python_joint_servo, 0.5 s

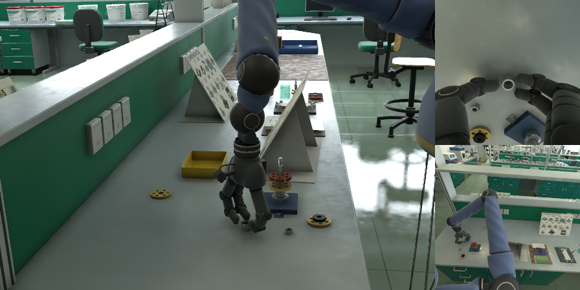R joints 113 3 -126 102 -54 15 -106, 696 98 14, 1 -4 -100, 39 -92 4, 28, tips 0 -26 158, 15 25 160, -15 24 160. Torso joints 684. Camera 898 1280 590, -11 -95 -30, -99 12 -3
arm.servo_j([1.968, 0.055, -2.202, 1.787, -0.943, 0.255, -1.857])
arm.gripper.move(0.028)
arm.move_thumb(0.000, -0.026, 0.158)
arm.move_index(0.015, 0.025, 0.160)
arm.move_middle(-0.015, 0.024, 0.160)
torso.move(0.684)

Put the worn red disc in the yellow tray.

arm.servo_j([2.097, 0.101, -2.145, 1.844, -0.986, 0.363, -1.847])
arm.gripper.move(0.055)
arm.move_thumb(0.000, -0.040, 0.164)
arm.move_index(0.015, 0.038, 0.165)
arm.move_middle(-0.015, 0.037, 0.165)
